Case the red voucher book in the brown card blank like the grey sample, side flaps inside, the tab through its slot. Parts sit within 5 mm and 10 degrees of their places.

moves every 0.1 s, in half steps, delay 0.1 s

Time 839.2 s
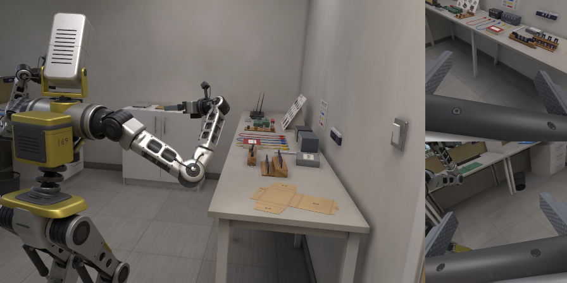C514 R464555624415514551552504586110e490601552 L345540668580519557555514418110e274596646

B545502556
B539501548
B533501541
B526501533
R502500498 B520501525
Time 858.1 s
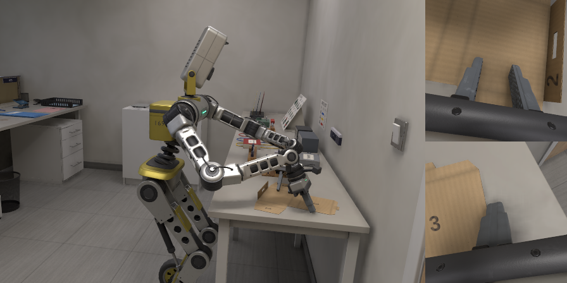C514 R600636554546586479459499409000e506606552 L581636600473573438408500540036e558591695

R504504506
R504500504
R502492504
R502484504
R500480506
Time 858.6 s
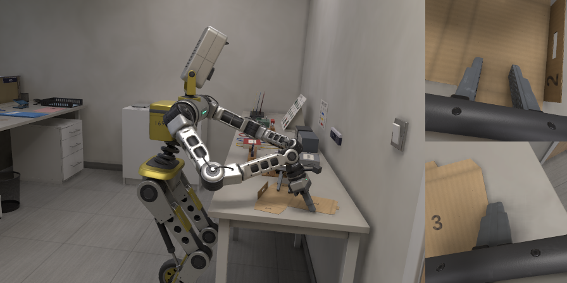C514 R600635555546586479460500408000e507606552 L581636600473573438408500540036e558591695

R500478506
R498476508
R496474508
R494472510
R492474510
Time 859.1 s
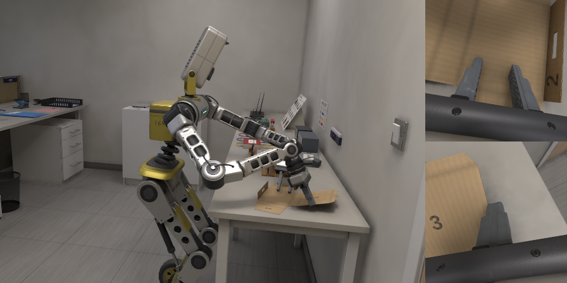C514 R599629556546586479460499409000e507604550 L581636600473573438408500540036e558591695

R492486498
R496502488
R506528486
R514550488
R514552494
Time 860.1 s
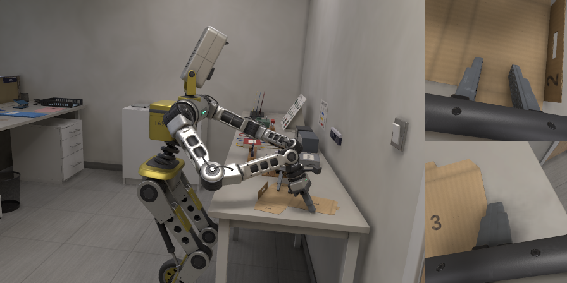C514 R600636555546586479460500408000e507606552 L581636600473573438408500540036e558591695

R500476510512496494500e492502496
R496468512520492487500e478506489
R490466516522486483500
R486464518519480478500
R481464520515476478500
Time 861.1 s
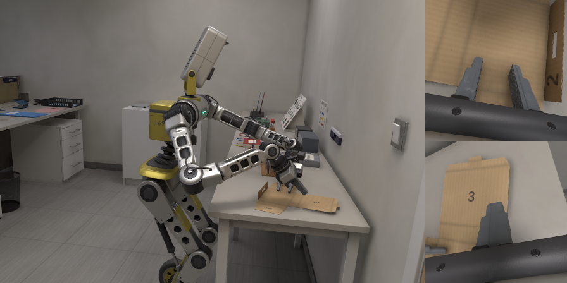C514 R591619561572569507492518402000e484606541 L581636600473573438408500540036e558591695

R462486517476494485500
R466492515478498487500
R474496511484500490500
R484500506490500494500
R510504494506500504500
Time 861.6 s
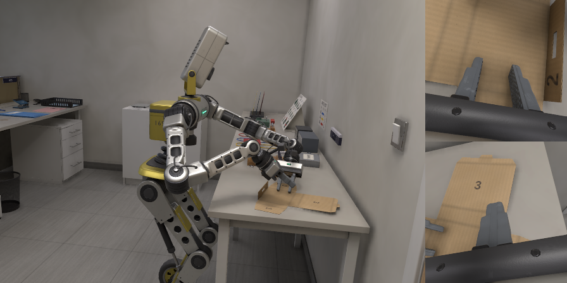C514 R582616565580561498497501400000e475606539 L581636600473573438408500540036e558591695

R534508483520500513500
R547514479526504517500
R545520475526508517500
R529520463518512516500
R511518454510516514500
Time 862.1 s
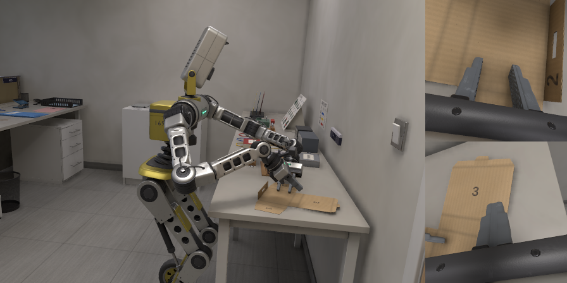C514 R590619560572569506492517402000e485606541 L581636600473573438408500540036e558591695

R501510470504514508500
R500504488500506504500
hold
hold
R512510496498504506500
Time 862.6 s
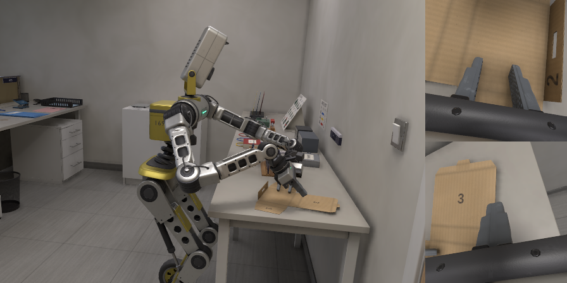C514 R591621555569573502484519403000e486605541 L581636600473573438408500540036e558591695

R522518493494510512500 L498520500
R532524491492514516500
R536528489491516520500
R530534493491518522500
R522538497489518520500
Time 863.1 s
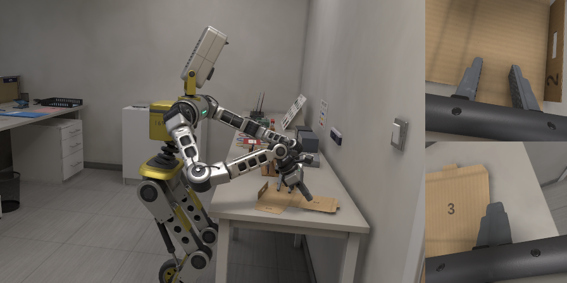C514 R598626553558581491471510405000e501605547 L581636600473573438408500540036e558591695

R512536500492514516500
R504532504494512514500
R502528504
R504526506
R504520504
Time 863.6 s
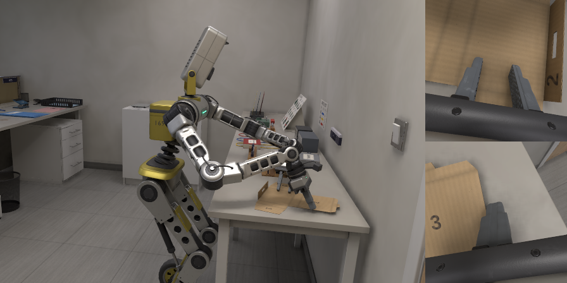C514 R600635554546586480461500408000e506606551 L581636600473573438408500540036e558591695

R502516504
R502510506
R504508508
R504508510
hold
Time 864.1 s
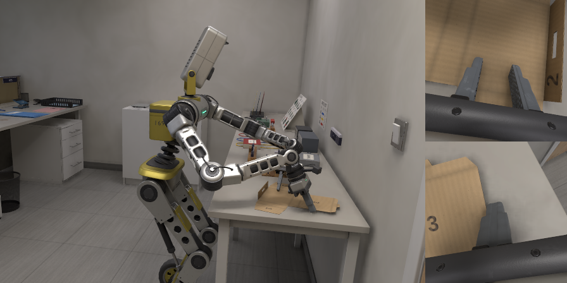C514 R600636555546586479460500408000e506607552 L581636600473573438408500540036e558591695

R504504506
R504500506
R504492506
R502484506
R502480506
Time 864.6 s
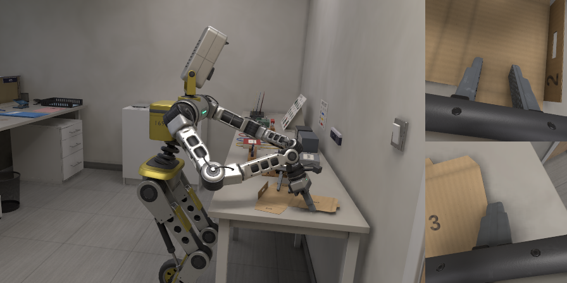C514 R600635555546586479460499408000e507606552 L581636600473573438408500540036e558591695

R500478506
R498476508
R496474508
R494472510
R492474510
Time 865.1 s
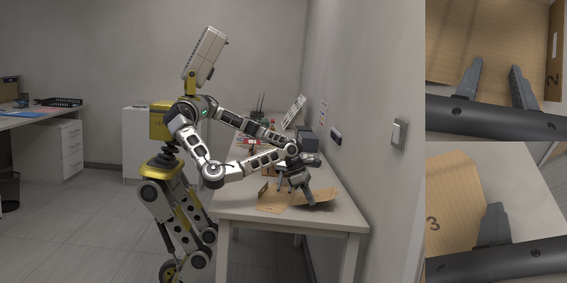C514 R599629556546586480460499408000e507604551 L581636600473573438408500539036e558591695

R494486502
R498500492
R506526486
R514550486
R514552494
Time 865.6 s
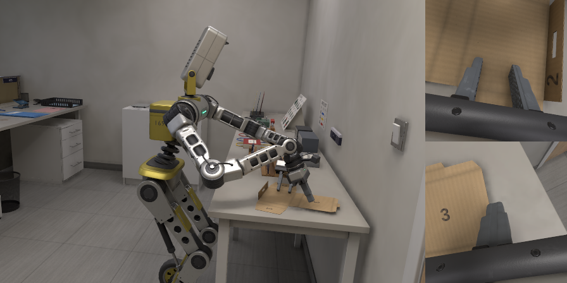C514 R599630555546586480461500408000e506605551 L582636600473573438408500539036e558591695

R510540500
R508522506
R506508510
R506496512
R504488510502498500500
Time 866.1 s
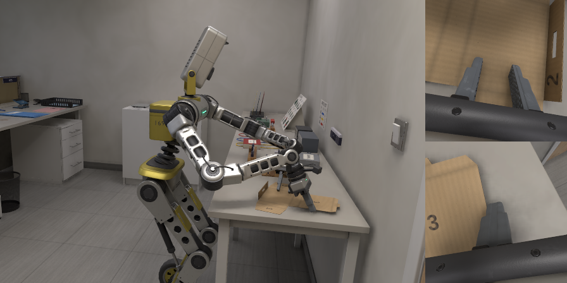C514 R600636556546586480460500408000e507606552 L582636600473573438408500539036e558591695

R500476510512496494500
R496468510520492489500 L498520500
R490466514522486483500e464510483
R488464516519482478500
R482464518513478476500
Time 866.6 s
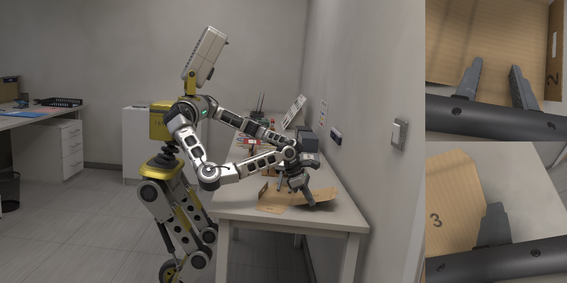C514 R599630557554584491466512407000e503606549 L582636600473573438408500539036e558591695

R477464519509474476500
R471468521501472478500
R467470523493476478500
R463476525485482480500
R461480525478488483500
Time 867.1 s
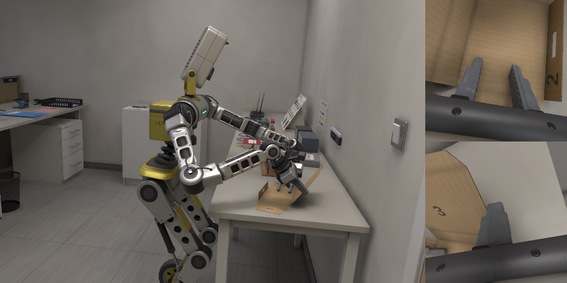C514 R591619561572569506492518402000e485607541 L582636600473573438408500539036e558591695

R461486525476492485500
R463492523480494487500
R471498519484496490500
R484500514492498494500
R510504502506498504500
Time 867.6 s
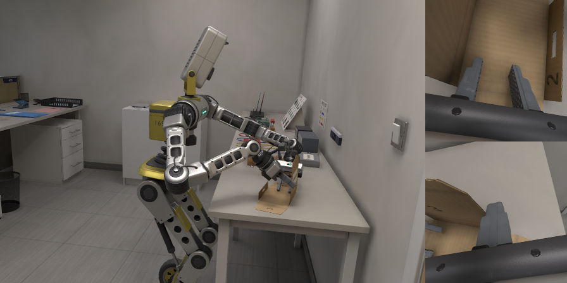C514 R582616565580560497497499400000e475606539 L582636600473573438408500539036e558591695

R534508491520500513500
R546514483528502517500
R545520481530506519500
R531522469520512517500
R513518458510518514500
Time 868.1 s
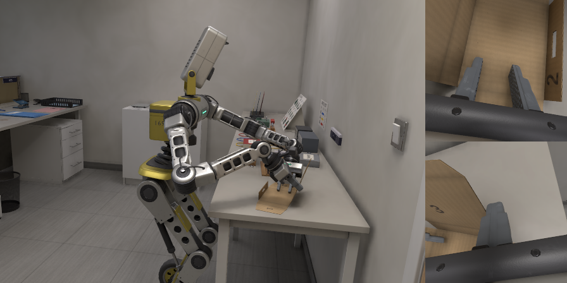C514 R590619561572569507492517402000e486606541 L582636600473573438408500539036e558591695

R503510468
R502504486500504504500
R502502496
hold
R500502500 L498516502
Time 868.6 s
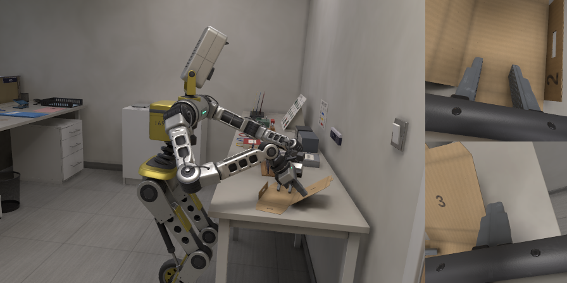C514 R591621556568573503485519403000e487605541 L582636600473573438408500539036e558591695

R492500500500502502500 L498490506
R482498500498504506500 L498454510506498498500
R474494501496506510500 L500410512504496498500
R468492501498508510500 L499388520504496500540
R464492503498508512500 L499386534506496500540
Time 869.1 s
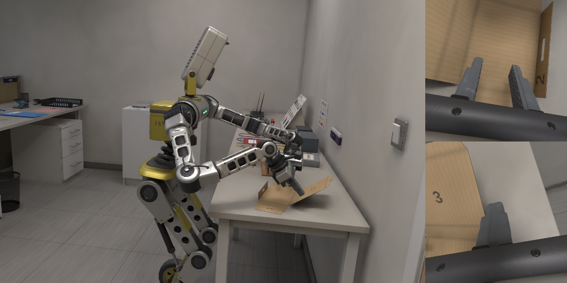C514 R587620556565576499480516403000e486604540 L581623602475575439407500538036e561583700

R462492503496508514500 L497394554506496500540
R460492503496508516500 L496428584506496500534
R460492503496508516500 L495462610504496500500
R458490503496508514500 L493486622504496502500
R458490503496508514500 L493498626506496502500
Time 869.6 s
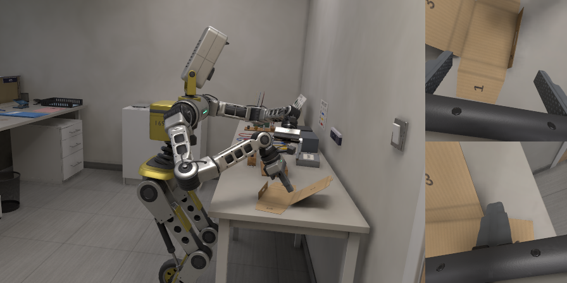C514 R576618556554584492471509405000e484600537 L580602624478578442406498533110e563575723

R460492501498508514500 L493504626506496500500
R464492501498508514500 L493506626504496500500
R468494501496508512500 L493504626504496502500
R472494501496506510500 L493502628506498502500
R478496501498504508500 L495502628506498500500
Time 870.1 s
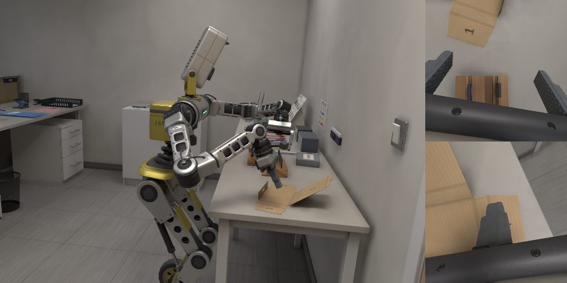C514 R566615557543589485463502407000e484598536 L578602658480581445404496529110e551575751

R482496502500504506500e500488494 L493504628504496500500
R490498502500502504500e500490494 L493504628504496500500e428482576
L493502626506496500500
L493502624506496502500
L495504626504496502500
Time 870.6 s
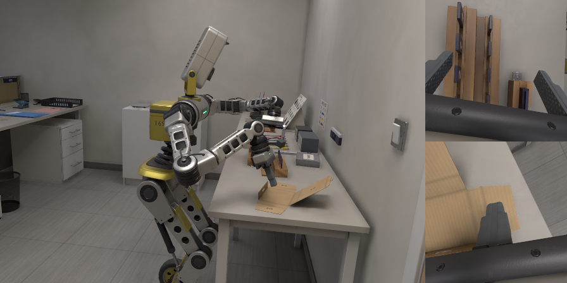C514 R563614557539591484461500408000e484596535 L576603693483583448403496525110e532571771

L495502626504496500500
L493500626506496500500
L493500626506496500500
L495502626506496500500
L495502626506496500500
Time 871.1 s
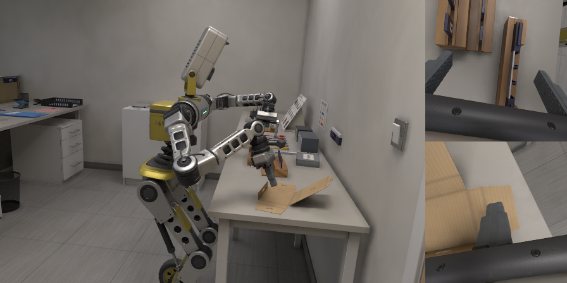C514 R563614557539591484461500408000e484596535 L575603728485585450402495520110e515566780

L495502624506496500500
L493502624506496500500
L493502626506496500500
L495502626506496500500
L495504626506496500500
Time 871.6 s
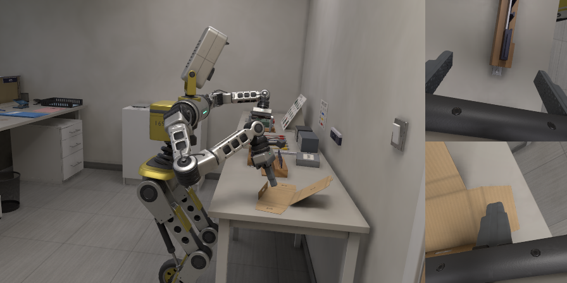C514 R563614557539591484461500408000e484596535 L573603763487588454402494516110e509564782

L495510624506496500500
L495522618506496500500
L498554596506496500500
L498580570506496500500
L499580546506496500500
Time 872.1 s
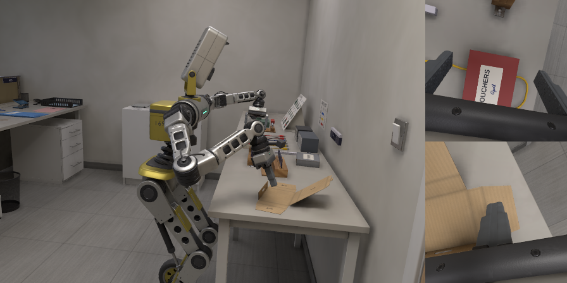C514 R563614557539591484461500408000e484596535 L571611793489589456401493512110e516567780

L501562528
L502534512504498500500
hold
hold
L502500500
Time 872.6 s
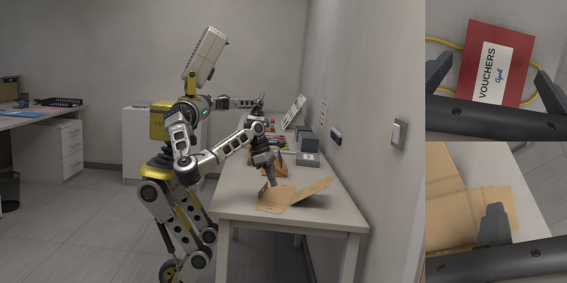C514 R563614557539591484461500408000e484596535 L571622798489590458401493510110e518569779

hold
hold
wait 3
R498500500
hold
hold
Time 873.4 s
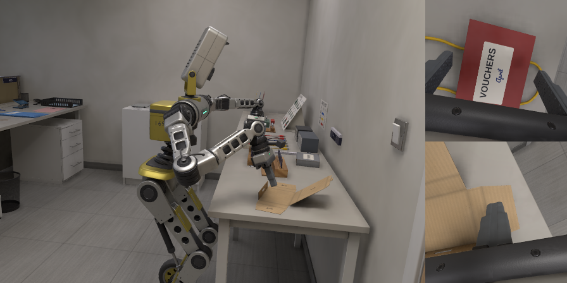C514 R563614557539591484461500408000e484596535 L571622798489590459401493510110e518570779

hold
L498516508
L498530514
L500536510
L498534504
L494522502500500498500
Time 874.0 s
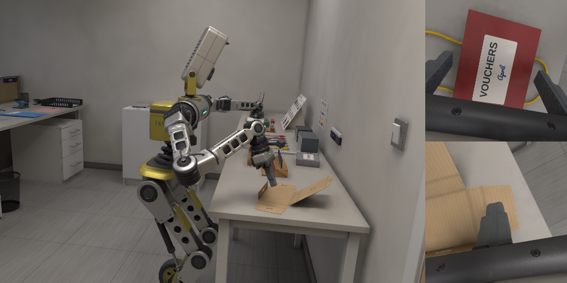C514 R563614557539591484461500408000e484596535 L571627800489590458401493510110e521572777

L488508502
L490504500500500494500
L496508500498500490500
L498508500498500492500
L500508500500500496500
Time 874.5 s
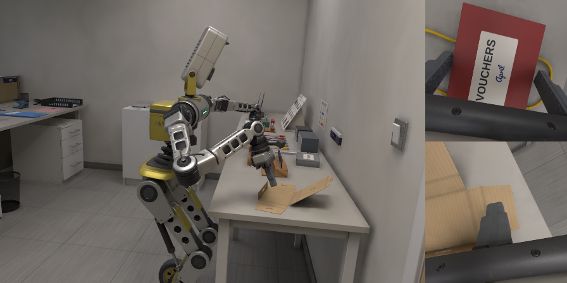C514 R562614557539591484461500408000e484596535 L569631800495590458400499510110e515571780

L500506500500500498500
hold
hold
L500500500500500500488
hold
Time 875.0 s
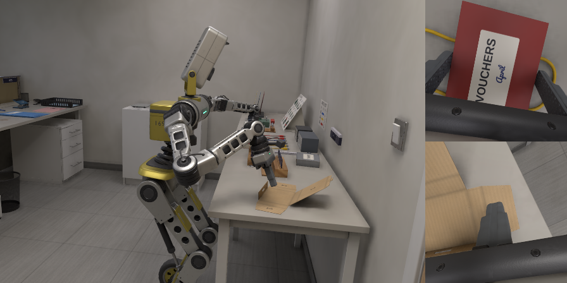C514 R563614557539591484461500408000e484596535 L569632800496591458400500510110e515571780

hold
hold
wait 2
L500474500
L500446500500502500500
L498416500
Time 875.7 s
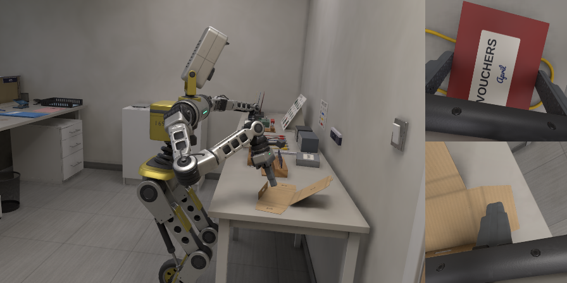C514 R563614557539591484461500408000e484596535 L569627800496591458401500510108e514569780

R500500500 L500398498500504500500
L500392492500504500500
R500500500 L501400476500504500500
L501434444500504500500
L504470410498504500500
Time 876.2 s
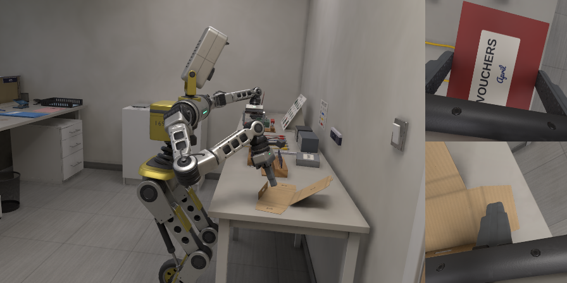C514 R563614557539591484461500408000e484596535 L569603797494591459401500513108e513565781

L503492392498504500500
L501498388498504500500
L503500386498504500500
L505500388
L505500388498504500500
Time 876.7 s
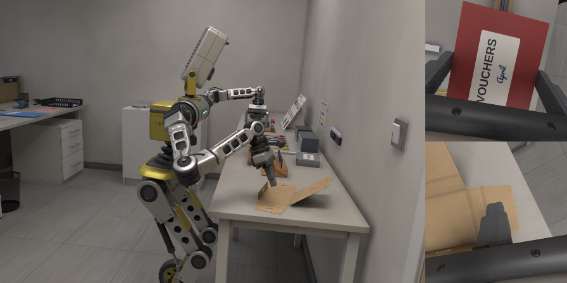C514 R563614557539591484461500408000e484596535 L570601764493591459401500517108e503560783

L503498388
L505498388498504500500
L505498388498504500500
L505500388498504500500
L503498390498504500500
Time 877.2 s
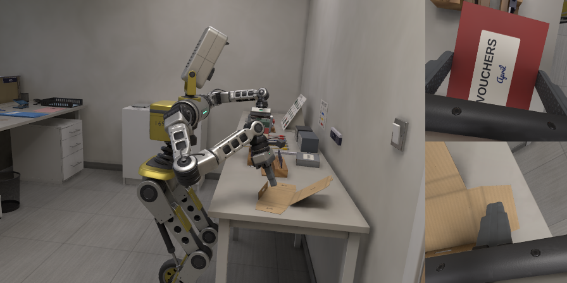C514 R563614557539591484461500408000e484596535 L571601734491591459402500521108e510564782

L505498390e556522483
L505498390498504500500e561522478
L505498390
L503498392498504500500
L503496392
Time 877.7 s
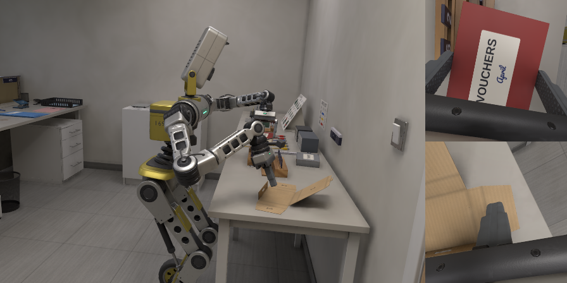C514 R563614557539591484461500408000e484596535 L572601704489591459403500524108e527571774

L503498390500504500500
L503498390500504500500
L505498392500504500500
L505498392498504498500e566508426
L503498392498504498500e560500424
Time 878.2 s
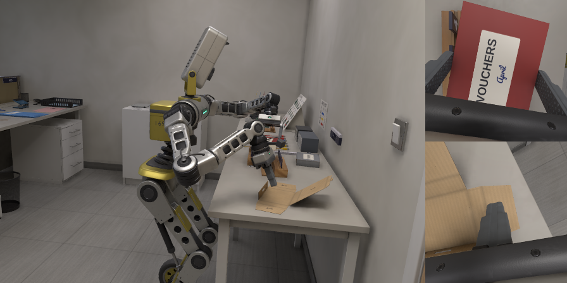C514 R563614557539591484461500408000e484596535 L573601673488591460404500528108e548576756

L503496392
L503496392500504500500
L503498392
L503498392498504500500
L505498392498504500500
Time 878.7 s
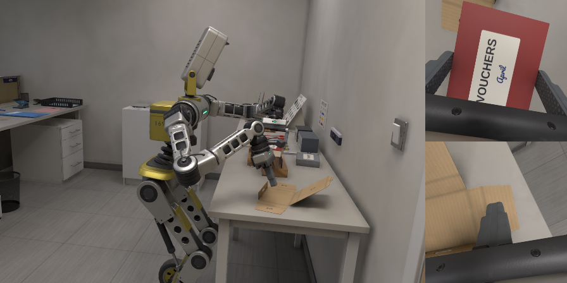C514 R563614557539591484461500408000e484596535 L573601646487591460405500531108e559576736

L505498392
L505498390498504500500
L505498390
L505498392500504498500
L505500394500504498500
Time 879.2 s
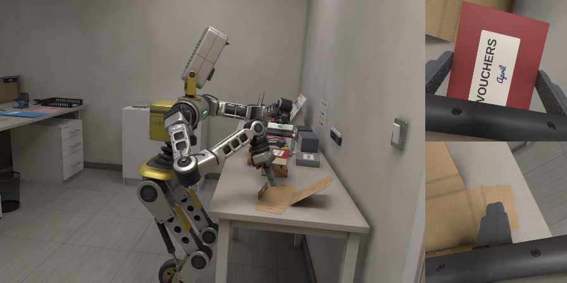C514 R563614557539591484461500408000e484596535 L574601613485591461406500534108e564572701

L505512398498504500500
L504532406
L506560430498502500500
L505580454498504498500
L505576472
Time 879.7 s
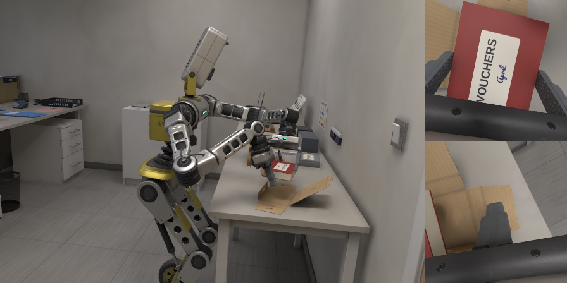C514 R563614557539591484461500408000e484596535 L575613591484591461407500538108e557574679

L502558482500502500500
L500530490
L500508498
hold
hold
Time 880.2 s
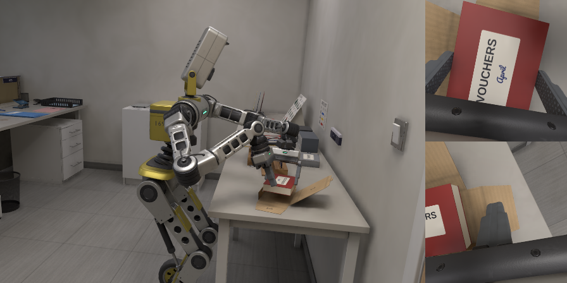C514 R563614557539591484461500408000e484596535 L575621588484591461408500538108e555577676

hold
hold
L500518502
L500536502500498500500
L498538502
L494530502
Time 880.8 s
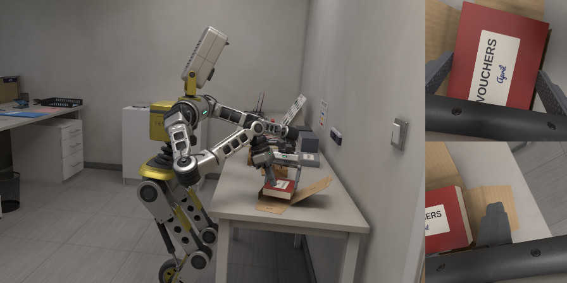C514 R563614557539591484461500408000e484596535 L575628589484591461407500538108e554580676

L494522502
L498516502
L500508500
L500502498498500500510
hold
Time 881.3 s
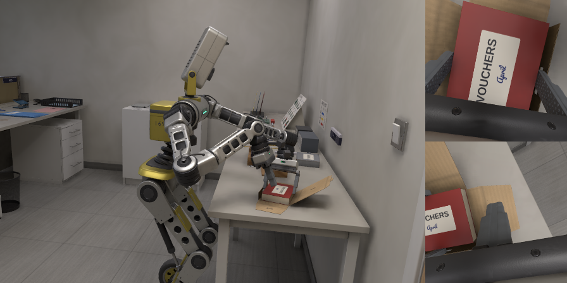C514 R563614557539591484461500408000e484596535 L574632589484590460407500538109e554582677

hold
hold
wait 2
R498504496 L502482502
R496510492 L502464504500496500500
R496512488 L508458512500484500500
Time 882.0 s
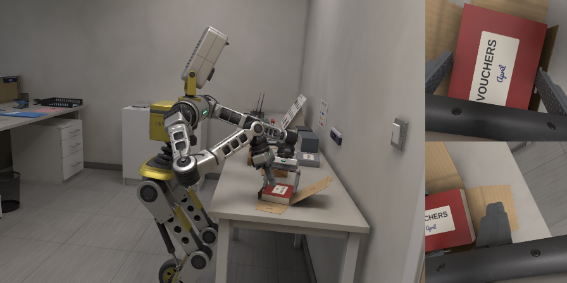C514 R562615557539591484461500408000e484596535 L575629589484590460407501537110e555582677

R494514486 L513466522502470500500
R494518486 L519478537502456500500
R494520484 L523490549500446500460
R494522482 L527500557500442500460
R493524480 L526506559500442502460
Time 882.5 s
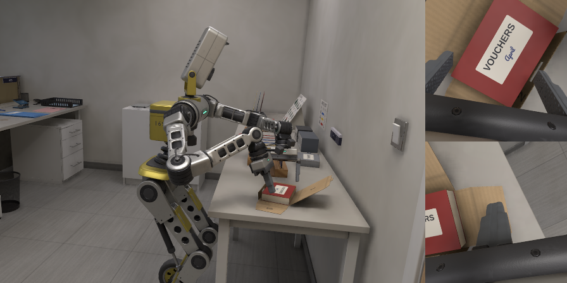C514 R561620552539591484461500408000e477595533 L580623600503591458400501495078e561579693

R491524480500498500500 L524510559500442502460e509510556
R493524480 L524512561500442502460e505512552
R494524482 L526512563500442500460e503510548
R494526486 L526510563500442500500
R496526492 L524512563500442502500
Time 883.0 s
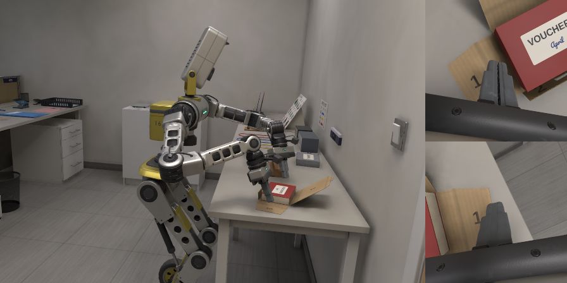C514 R559627547539591484462500407000e471593532 L587625617524590465418500443000e562582707

R498522494 L522514561500442502500
R498520498 L521522557502442500500
R498518500 L519528549502446500500
R500514500 L515530536500456500500
R500512500 L511526524500466500500
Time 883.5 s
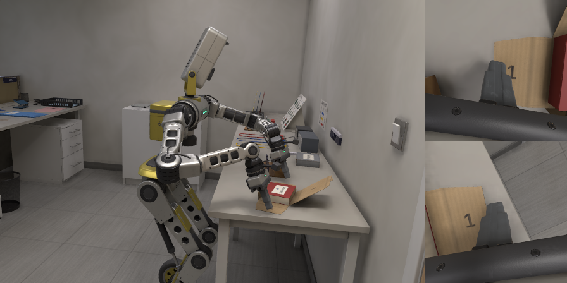C514 R558632547539591484462500407000e469594532 L592631630537591480452500412000e562584712

R500508500 L506514512500482500500
hold
hold
hold
R502508502 L500510498
R502518504 L502520498
